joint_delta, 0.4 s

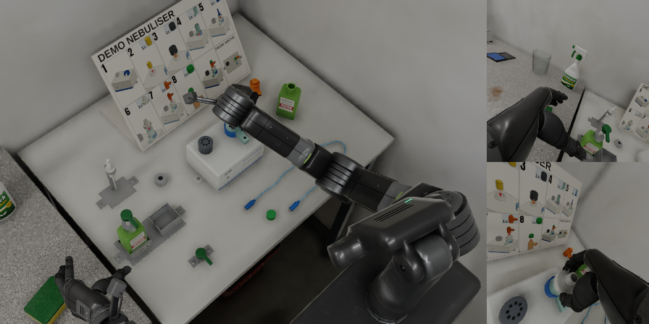R joints 45 11 -27 84 -11 -109 66, 575 -240 152, 4 -3 -100, 58 -81 5, 39, tips 9 19 124, 25 72 125, 7 74 126, -10 43 56, -22 42 51. L joints 0 30 11 136 31 -71 76, 440 261 231, 53 -63 -57, -77 -64 0, 96, tips 15 12 123, 21 -106 124, 4 -106 125, -13 -107 122, -28 -104 102. Torso joints 397. Base. Camera -25 366 1322, 35 -39 -85, -69 -73 5

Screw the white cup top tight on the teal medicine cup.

R502498498497496498506506t500497500i500503500m501503500r500499500l500500500 B500500500
